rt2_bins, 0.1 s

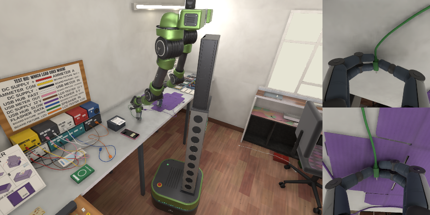R 360 -414 802, -3 -3 -100, 4 -100 3, 10, tips 0 -14 127, 12 13 130, -12 12 130. L 445 -99 814, -7 2 -100, 22 -98 -3, 6, tips 0 12 127, 12 -11 129, -12 -11 130. Base. Camera -201 1153 1757, 28 -82 -50, -94 -34 2

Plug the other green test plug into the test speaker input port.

0 128 128 128 128 128 128 243 128 127 128 128 127 128 128 128 128 128 128 128 128 128 128 255 128 128 128 128 128 128 128 128 128 128 128 128
